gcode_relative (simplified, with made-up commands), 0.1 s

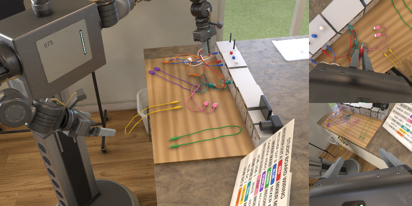R 432 -143 358, 4 75 -66, 100 -6 0, 110. L 352 617 222, 24 -4 -97, -15 -99 1, 11. Base. Camera 1078 -602 1028, -52 59 -62, 77 63 -6

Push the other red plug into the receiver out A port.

T2 G91 G1 X-16.6 Y25.5 Z-0.2 A0.1 B-0.1 C5.2 S7.6
